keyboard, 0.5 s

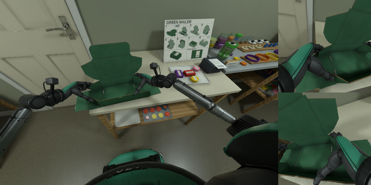R -26 422 378, -81 56 -18, -10 17 98, 96, tips 16 -37 106, 21 130 107, 4 130 108, -12 130 105, -31 125 83. L -257 419 318, 70 69 21, 32 -5 -94, 96, tips 15 12 123, 21 -109 123, 4 -107 125, -13 -106 121, -28 -103 103. Base. Head -11 45. Camera 477, 2 79 61, 100 -3 0

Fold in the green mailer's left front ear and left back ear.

R> little 0 -2 3 L> d7 r1 s13 e8 x16 thumb 0 -15 3 index 0 10 4 middle 0 4 1 ring 0 3 0 little 0 2 1
